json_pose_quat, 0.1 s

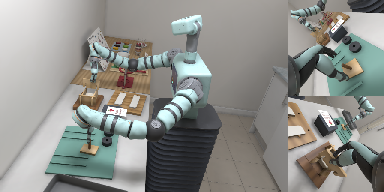R 573 -137 1010, 9 -8 -99, -8 99 -9, 2, tips 14 32 105, 18 47 104, 1 44 102. L 514 348 968, 0 -1 -100, 0 100 -1, 71, tips 13 2 104, 17 -81 106, 3 -81 105. Base. Camera 376 1251 1710, -8 -87 -48, -99 2 13
{"right": {"position": [0.573, -0.137, 1.010], "rotation": [0.045, -0.042, 0.997, -0.043], "gripper": 0.002, "thumb": [0.014, 0.032, 0.105], "index": [0.018, 0.047, 0.104], "middle": [0.001, 0.044, 0.102]}, "left": {"position": [0.514, 0.348, 0.968], "rotation": [0.001, -0.001, 1.000, -0.003], "gripper": 0.071, "thumb": [0.013, 0.002, 0.104], "index": [0.017, -0.081, 0.106], "middle": [0.003, -0.081, 0.105]}, "base": [0.000, 0.000, 0.000]}

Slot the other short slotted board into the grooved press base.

{"right": {"position": [0.574, -0.137, 1.008], "rotation": [0.041, -0.042, 0.997, -0.047], "gripper": 0.001, "thumb": [0.015, 0.056, 0.094], "index": [0.017, 0.034, 0.098], "middle": [0.004, 0.035, 0.097]}, "left": {"position": [0.513, 0.348, 0.967], "gripper": 0.065, "thumb": [0.012, -0.004, 0.104], "index": [0.017, -0.077, 0.105], "middle": [0.003, -0.075, 0.105]}}
